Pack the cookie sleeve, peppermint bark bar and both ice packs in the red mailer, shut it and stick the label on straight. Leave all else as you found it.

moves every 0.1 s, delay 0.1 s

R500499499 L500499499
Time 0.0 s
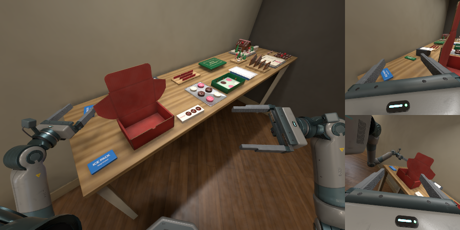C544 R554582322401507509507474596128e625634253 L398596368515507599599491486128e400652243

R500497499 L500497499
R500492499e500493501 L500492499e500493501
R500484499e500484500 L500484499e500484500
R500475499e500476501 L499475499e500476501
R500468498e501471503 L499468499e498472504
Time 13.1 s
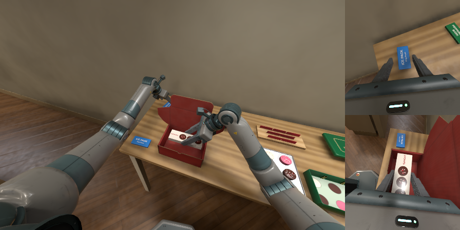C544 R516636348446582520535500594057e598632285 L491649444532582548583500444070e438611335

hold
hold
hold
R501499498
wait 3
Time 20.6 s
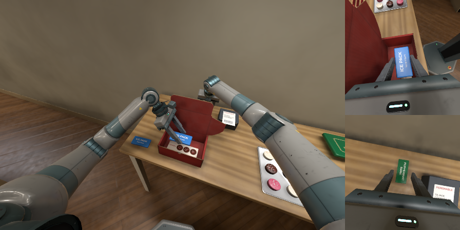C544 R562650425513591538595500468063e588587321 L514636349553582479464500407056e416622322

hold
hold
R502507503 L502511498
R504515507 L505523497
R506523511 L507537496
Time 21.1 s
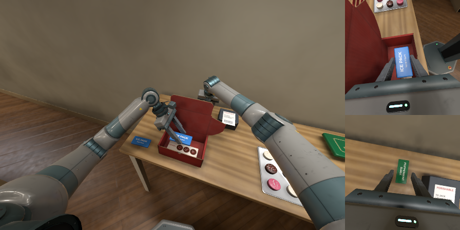C544 R562651426513591539595500468063e588587321 L514637349553582480464500407056e416622322

R506525512500500500497 L508542495
R505522510 L507538496
R504518506501500500496 L505531496
R503515502 L503523498e503511490
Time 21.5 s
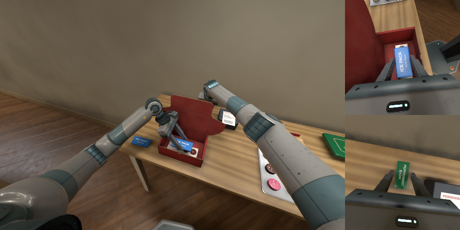C544 R564659430513592538595500468063e581588323 L516650348553582479464500407056e416627317

R502513500 L501518498
R500509499 L501512499
R500504499500500499497 L500506499500500500511
R500501498
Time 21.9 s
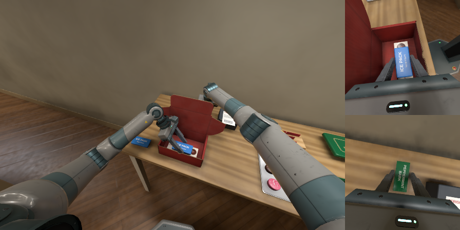C544 R564663431512591539595501468056e578589323 L517656348553582479464500407056e416630314

R500499498500500500497
hold
R501498497500500500497
hold
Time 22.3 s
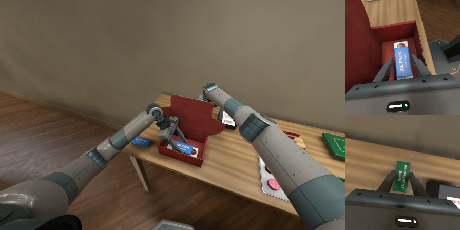C544 R564663431513591539595500468050e578589323 L517657348554582479464500407067e416630314

R501499498500500500497
R500499498
hold
R500499498500500500496
R500499498500500500509
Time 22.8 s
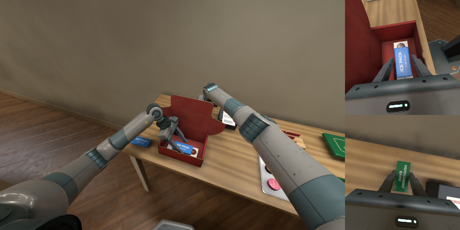C544 R564663431513591538595500468049e578589323 L517657348553582479464500407067e416630314

hold
hold
L501498499
hold
hold
L501499499
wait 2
R500486498 L495488501
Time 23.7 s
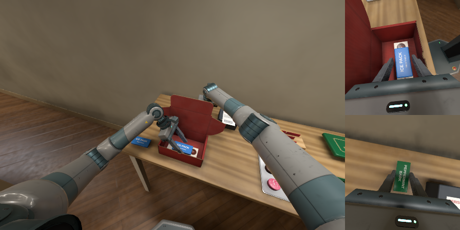C544 R564663431513591538595500468050e578589323 L517656348553582479464500407067e416630314

R500471498 L489475503
R500451498500498500500 L480458506
R500438498500496500500 L472450507
R499430498500493500500 L459454510500499500500
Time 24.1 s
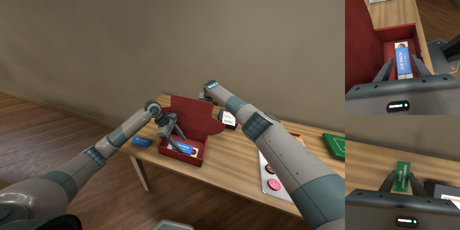C544 R564657431513591538595500469050e581586323 L514650348554582479464500407067e414628316

R499427498500490500500 L448465512e466481502
R499426499500488500500 L438480513500498500500
R498426499500487501500 L434492513500498500503
R499427499500487501500 L431502513500498500500
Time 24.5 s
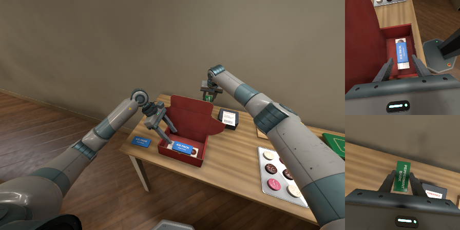C544 R564634431509591540598500478050e588577324 L499638353554582480466500406067e404621318

R499427498500487500500 L431508514500498500500
R499427498500487500500 L432513514500497500500e459491477
R499427498500487500500 L434517513e463492476
R499427497500486500500 L435520512500497501500e467493477
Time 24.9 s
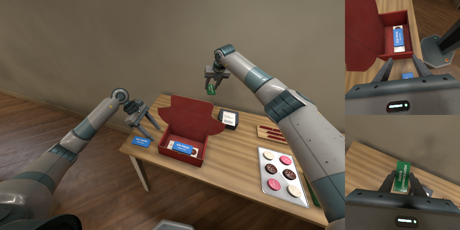C544 R563611431503591541600500492050e592565325 L477640358555582482468500405070e388617311

R497428495500486500500 L439521512
R493430487500485500500 L448519510500498501500
R488434478500484500500 L461515507
R482444465500483500500e512484495 L477508504
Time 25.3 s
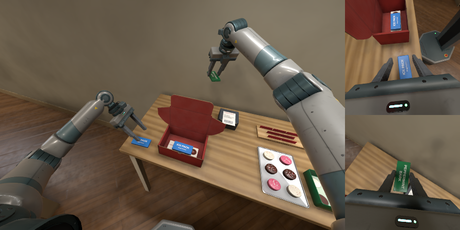C544 R562588430497591541600500508050e593551326 L457647362555582483471500404070e377615303

R476456453500483500500e518494494 L489504501
R471473443499483500500
R468485438499484500500 L500499499
R466494435499485501500
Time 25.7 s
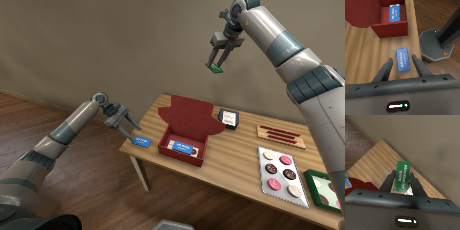C544 R555572418490591540596499527050e599548323 L451649364555582483471500404070e375614302

R465499434499486501500
R465500434499487501500e518509492
R465500433499487500500e518501491
R465500433499486500500
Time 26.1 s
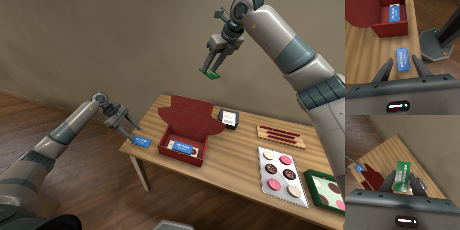C544 R544570397483591538591499542050e607552320 L451649364555582483471500404070e374614302

R465501432499486500500e513494493
R465502433498486501500e511493494
R466503433498486501500e507493496
R467510435498485501500
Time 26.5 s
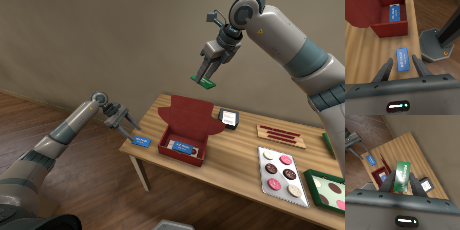C544 R532570376478591535583499555050e612550317 L451648364555582483471500404070e375613302

R468520437499484501500
R471535446499483500500
R476548456499482500500
R484560469499483500500
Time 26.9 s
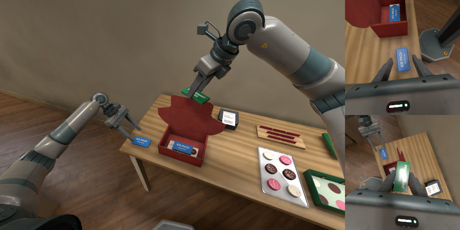C544 R521575357472591531573499569050e613552317 L451649364555582483471500404070e375614302

R490567480499484501500
R496569489499486501500
R499570493499486501500
R500571496500486500500
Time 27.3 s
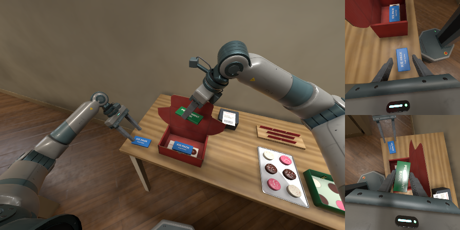C544 R517596349467591524559500581050e615567315 L451649364555582483471500404070e375614302

R500571497500486500500
R500570497501487500500
R500567497500488500500
R500556497501490500500
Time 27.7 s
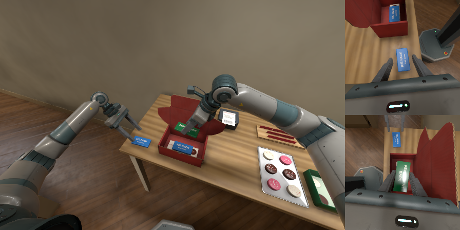C544 R516619349464591518545500589050e617583309 L451649364555582483471500404070e375614302

R501543498500492500500
R501526498
hold
hold
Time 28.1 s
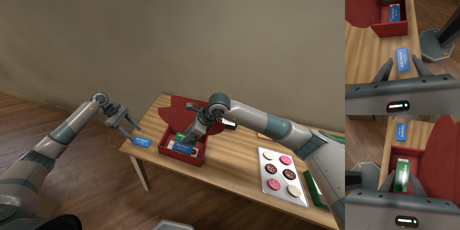C544 R516635348462591514536500593050e618592305 L451649364555582483471500404070e375614302

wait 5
R501498498
hold
hold
hold
R499509500 L505507498
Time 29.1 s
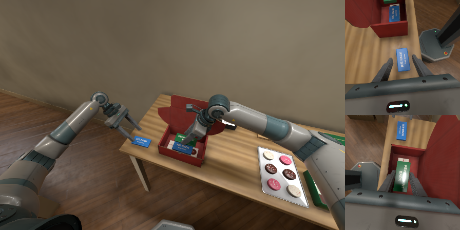C544 R516636348462592514536500593050e618592305 L451649364555582483471500404070e375614302

R497520501 L509515497
R494532502 L514523496
R494535503501499501500 L514525497500500500497
R495531502 L512523497501500500496
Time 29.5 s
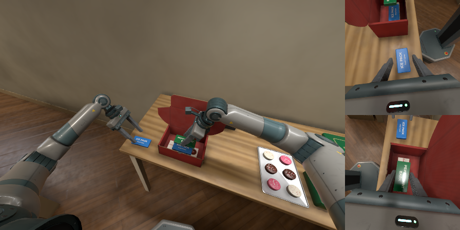C544 R515642349462592514536501593050e617595304 L453653363555582483471499404070e376616302

R497525501 L508520497
R498519499 L505517498501500500497
R499516499 L503514498
R500510499 L502509499500500500497
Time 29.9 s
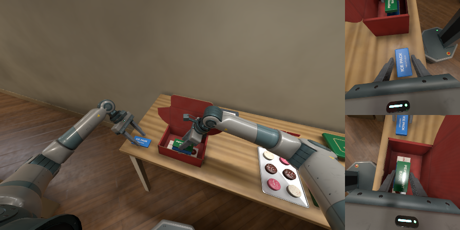C544 R514651349462591514535500594050e615600302 L456660363555582483471500404063e378619300

R501506499500500500511 L501504499
R501501499 L500500499500500500497
L500499499
L500499499500500500497
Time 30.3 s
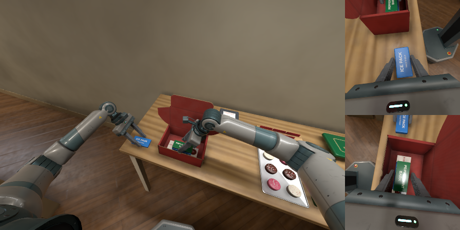C544 R514654349461591514535500594061e615602302 L456663363555582483471500404057e379620300

hold
hold
R506487497 L501487499
R512473495 L502475499e501495506
R521456492501500502500 L505457498500500500496e500490511
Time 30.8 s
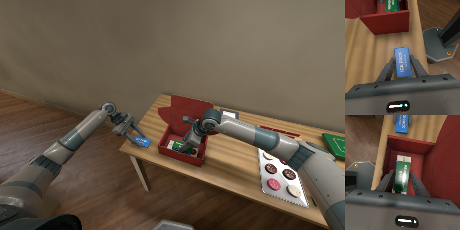C544 R514654349462591514535500594061e615602302 L456663363555582483471500404056e378619300

R528446489502500505500 L509448497500500500509e502488515
R537443487504500512500 L514448495
R543444486506500518500 L519455494500501500500
R547446486508500524500 L529464492
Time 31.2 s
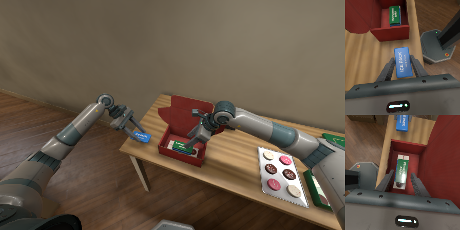C544 R522638347457589516535500594061e625595298 L458648362555582483471500404056e378616303

R549448485510500527497 L539471490500502500500
R551448485510500529500 L550478488500502500500
R551448486511500531497 L557485486500502500500
R551448490512500532500 L562491486500502500500e542512523
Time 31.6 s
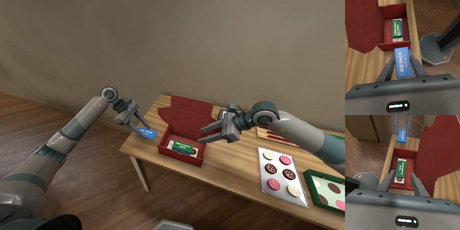C544 R537622342435572524535500594058e646592275 L469638360554582482470500405056e383615310

R548448497512500533497 L564495485500502499500e545514521
R541453512513500534500 L564497485500502499500e548514520
R531459529513501535497 L564498485500502499500
R516472544512501532500 L562498485500502499500
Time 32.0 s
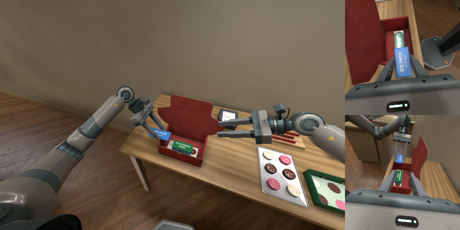C544 R552605340415542531534500594052e657590250 L489636356554582481467500405056e396619317

R502482551510501528497 L559499487
R488491544507501520500 L549499488500501499500
R481495532505501512497 L537499491500501500500
R483498517 L521499493
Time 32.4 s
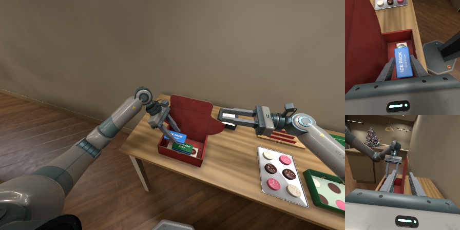C544 R555598354406509534534500594046e648606253 L508636351554582480466500406056e410621322

R489498507501501502497
hold
R498499500500500500497
hold
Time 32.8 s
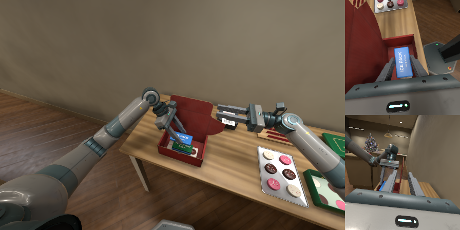C544 R551597359406504535535500594040e644610257 L514636349554582480465500406056e415622323

R499499499500500500497
R499499499
R499499498500500500497
L498499499
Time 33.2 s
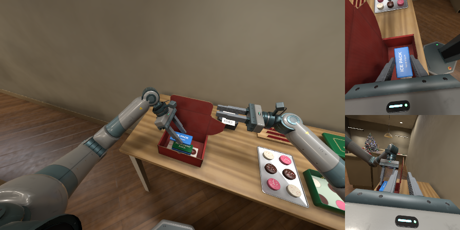C544 R551597359406503535535500594034e644610257 L514636349554582480465500406056e415622323

hold
hold
hold
R492499502500500500497 L501508498
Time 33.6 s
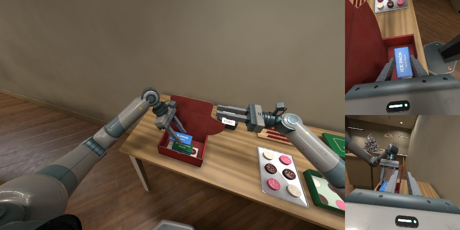C544 R551597359406503535535500594031e644610257 L514636349554582480465500406056e415622323

R486499505500500500496 L504517497e504510492
R479499507 L506526496e505514489
R476499508500500500497 L507528497e505514488
R477499507 L505525497e504512490
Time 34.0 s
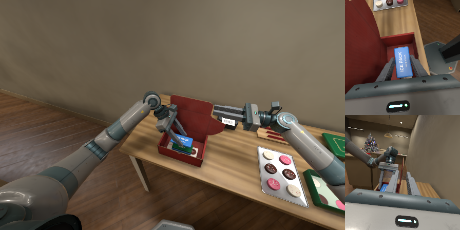C544 R547597361406503535535500594024e642611259 L515642349554582479465499406056e416624321

R480499505500500500497 L504521498
R487499503 L502517498
R493498501500500500497 L501514499
L500509499
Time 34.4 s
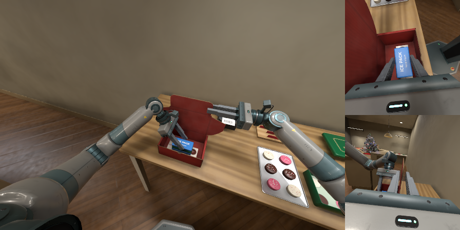C544 R541597363406503535535500594018e640612264 L517649348554582480465500406056e417627318

R499499499500500500497 L499505498500500500511
hold
R499499499500500500497
hold
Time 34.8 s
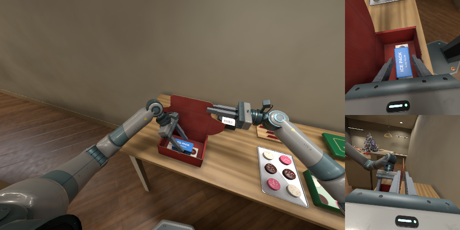C544 R541597363406503535535500594012e639612264 L517651348554582479465500406067e416628317

R499499499500500500497
hold
R499499499501500500497
hold
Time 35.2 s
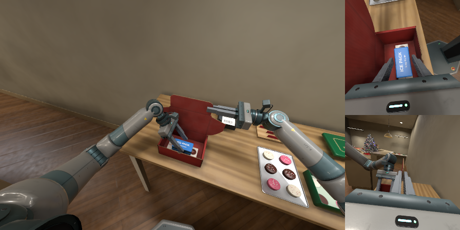C544 R541597363406503535535501594002e639612264 L517651348554582479465500406067e416628317

hold
R499499499500500500500
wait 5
R498499499
hold
hold
L494487501
L488475504
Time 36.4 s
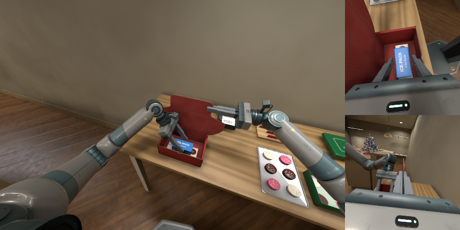C544 R541597363406503535535500594002e639612264 L517651348554582479465500406067e416628317

L476460509500500499500
R498500499501500499500 L466454512
R497500497506500498500 L455454517499500497500
R496500494512500495500e499502498 L447460520499500496500e467478505
